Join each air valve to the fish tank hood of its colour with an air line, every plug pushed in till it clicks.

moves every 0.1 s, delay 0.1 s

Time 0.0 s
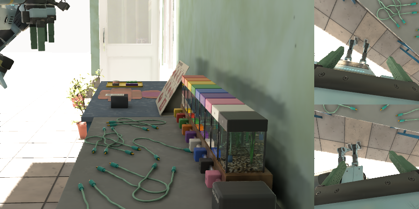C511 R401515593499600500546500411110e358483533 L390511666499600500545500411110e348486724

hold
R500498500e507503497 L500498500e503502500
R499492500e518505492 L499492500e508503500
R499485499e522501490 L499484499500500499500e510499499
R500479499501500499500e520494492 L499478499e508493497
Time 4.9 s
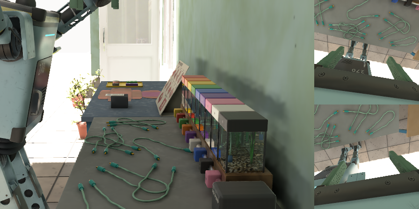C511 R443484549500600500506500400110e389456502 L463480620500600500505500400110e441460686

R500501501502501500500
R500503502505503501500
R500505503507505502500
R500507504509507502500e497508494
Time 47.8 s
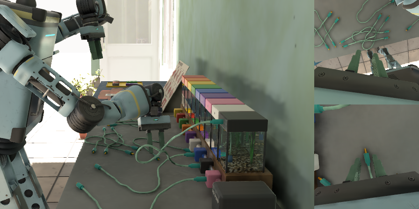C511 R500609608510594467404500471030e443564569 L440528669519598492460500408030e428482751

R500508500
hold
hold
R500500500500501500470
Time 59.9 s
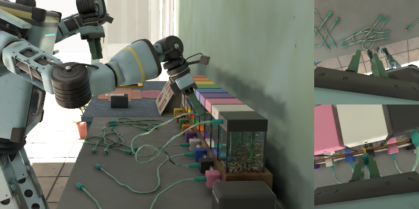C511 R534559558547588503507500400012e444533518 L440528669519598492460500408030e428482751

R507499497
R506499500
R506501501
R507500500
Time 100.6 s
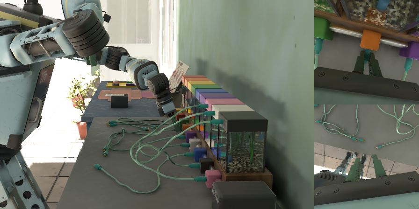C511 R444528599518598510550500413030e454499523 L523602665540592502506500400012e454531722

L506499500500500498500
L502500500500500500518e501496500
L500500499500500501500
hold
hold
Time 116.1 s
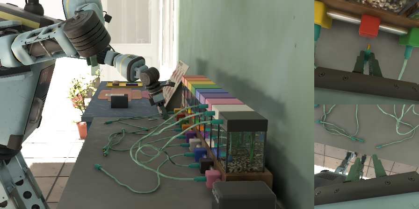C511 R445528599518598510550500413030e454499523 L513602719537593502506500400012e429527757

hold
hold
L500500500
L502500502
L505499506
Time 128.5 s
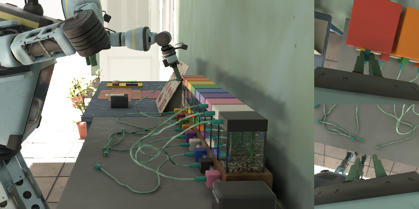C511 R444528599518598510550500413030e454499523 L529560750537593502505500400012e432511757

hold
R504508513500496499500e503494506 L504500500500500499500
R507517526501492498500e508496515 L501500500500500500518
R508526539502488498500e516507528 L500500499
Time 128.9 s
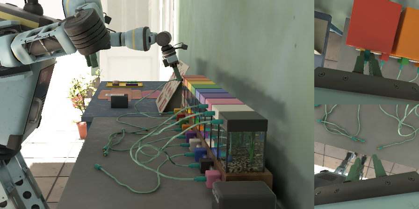C511 R445531605519597512555499417030e456498526 L529560750537593502505500400015e431511757

R508532548503485497500 L499498499500500500500
R508535553503483496500 L493489500
R508535555504483496500 L484476499500501500500
R508535555504483496500 L468468496500504501500
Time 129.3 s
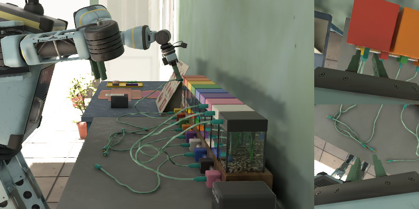C511 R449546627519596521574500432030e465507544 L526555750537593502505500400030e428509759

R508535554504482497500 L453467493500507503500
R508535555504482497500 L443473491500509504500e460491523
R509535555505483497500 L439480489499510504500e456495522
R509535554505483497500e501523534 L436484488499510504500e455500519
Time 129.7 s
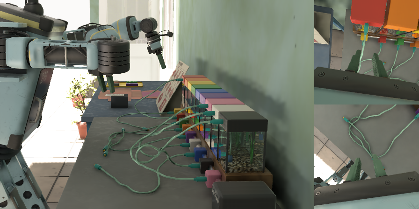C511 R453562651516594531589500454030e468519561 L503543746533594498492500400030e411506769

R509536554505483498500e498522534 L435486488500510504500
R509535554505483498500e496523534 L435486488500509504500
R509536553505483498500e494524535 L435487488500509505500
R509536553505483499500e491523536 L435487489501510505500
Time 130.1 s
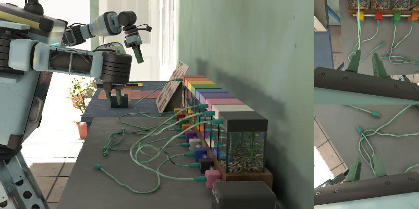C511 R457577675509591541598500479030e467529577 L474536742528596494479500402030e391508775

R509535553505483499500e488523538 L436487489501510504500
R508535551505484499500e485522539 L436487488500510504500
R507535547505485500500e482521538 L439487489500509504500
R506529537504488500500 L450488491501507504500
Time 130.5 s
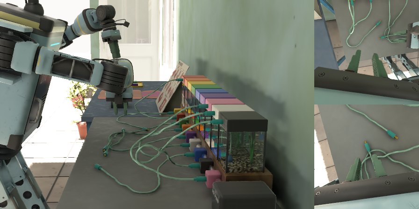C511 R460593697498588547600500504030e460538594 L447530737522597492465501406030e374512777

R505523525503492500500 L463492493500506503500
R503513513502496500500 L480496496500504502500
R502504504
hold
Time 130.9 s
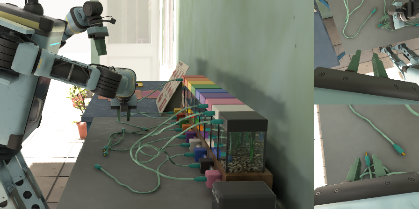C511 R461599705494587550599500512030e456542601 L436528736520598492460501408030e369514776

hold
R499509499500499500500
R498518498500498500500
R498521499500498500500
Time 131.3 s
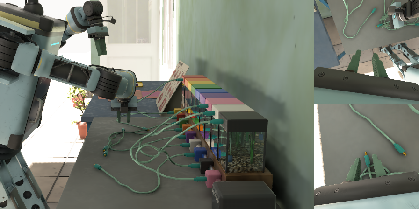C511 R461603704493587550599500513030e455544601 L437528736519598492460500408030e369514776

R499520499
R500518499
R500515500
R500508500
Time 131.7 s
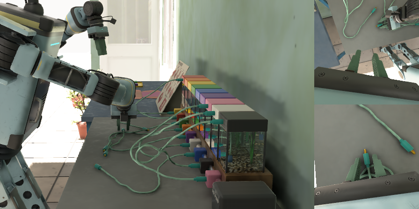C511 R461611704493587550599500514030e453548602 L437528736519598492460500408030e369514776

hold
R500500500
hold
R500500500500499500470
hold
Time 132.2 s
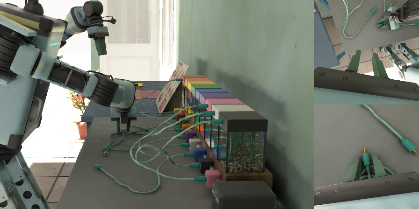C511 R461611704493587550599500514030e452549602 L437528736519598492460500408030e369514776

R500500500500500500500
hold
hold
hold
R503488496500503500500
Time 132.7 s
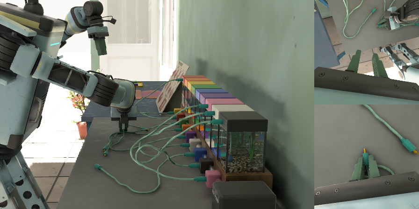C511 R461611704493587550599500514012e452549602 L437528736519598492460500408030e369514776

R508476489501506500500e514486484
R518471476501512500500e520483469
R526471464502519501500e521486458
R530471456502522501500
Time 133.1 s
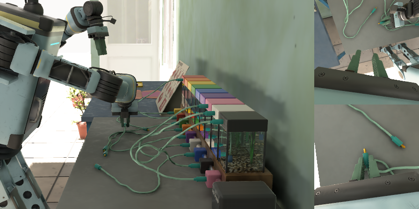C511 R466602696500586551600500500012e460543589 L437528736519598492460500408030e369514776

R532471453502524500500
R533473452502525499500
R534474452502525499500
R535475451502525500500e504488459
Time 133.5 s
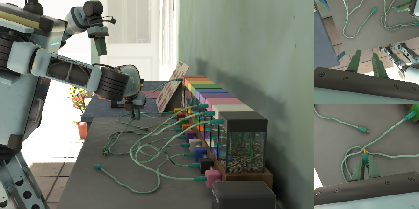C511 R481589675520584550593500464012e465538568 L437528736519598492460500408030e369514776

R535476451502526500500e502488462
R535476451502526499500e500489466
R535476450501526498500e498489468
R535475450501526498500e498488472
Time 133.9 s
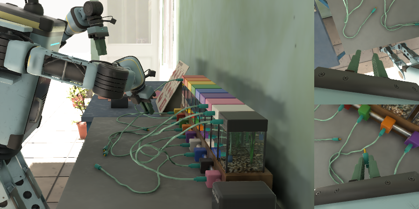C511 R496578653539582541572501431012e465533552 L437528736519598492460500408030e369514776

R536476450501526498500e497488475
R536477450501526498500e497489479
R537476452501525498500e497488483
R536479454500524498500e498489488 L500500500
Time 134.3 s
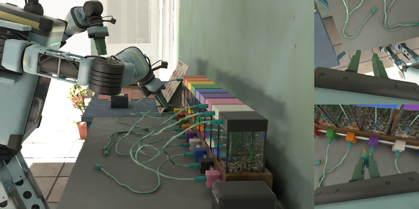C511 R512567631555580524539500408012e463528542 L437528736519598492460500408030e369514776

R535481459500522498500e499489493
R531487470500517499500e501492499
R526493482500512499500e503495504
R515497492500506499500
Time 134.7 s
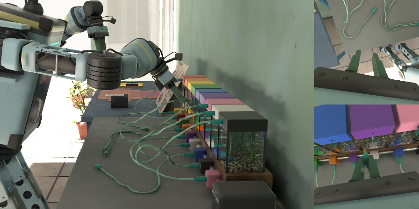C511 R526560615561579507510500401012e463524541 L437528736519598492460500408030e369514776

R505498499
hold
R500500500500500500500
R500501500
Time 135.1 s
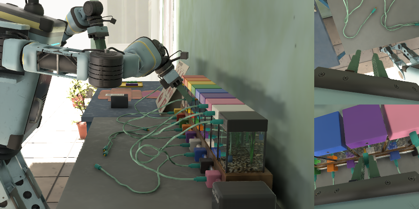C511 R529560614562578505507500400012e464524541 L437528736519598492460500408030e369514776

R502501498
R505501494
R507500494500501501500
R506500497
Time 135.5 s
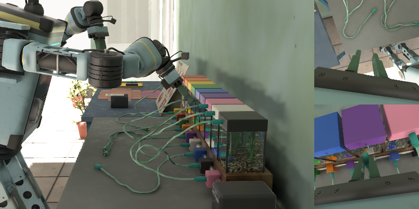C511 R531560612562578504507500400012e463524541 L437528736519598492460500408030e369514776

R506500500499500500500 L500500500
R506500500
R507499500
R508499500500500499500
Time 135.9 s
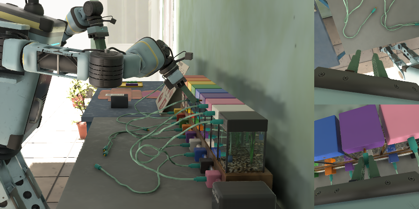C511 R533560612561579503506499400012e464524542 L437528736519598492460500408030e369514776

R507501500
R504501500500500499500
hold
hold
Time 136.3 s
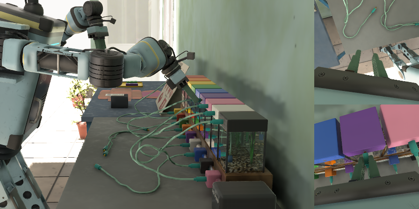C511 R535560612562578504506499400012e464524543 L436528736519598492460500408030e369514776

R509499501
R515497501501500498500
R516497501501500495500
R517497501501500492500
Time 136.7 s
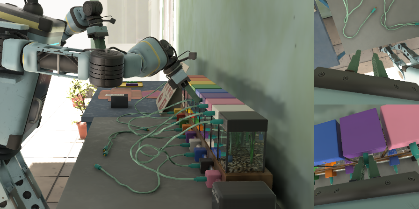C511 R536560613562578504506500400012e464524544 L436528735519598492460500408030e370514776

R518496501501500494500
R517495501501500496500
R513496501501500497500
R509497500501500497500
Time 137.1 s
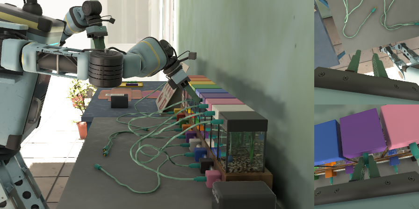C511 R536560613562579504506499400012e464524544 L436528735519598492460500408030e370514776

R508497500
hold
hold
R505499501500500499500
R501500500500500500518
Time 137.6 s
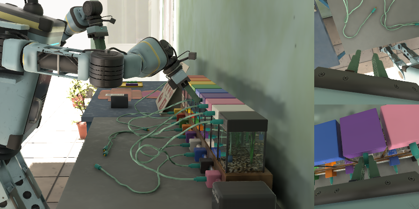C511 R536560613562578504506500400012e464524544 L436528736519598492460500408030e369514776

hold
hold
R499501501
R498498500
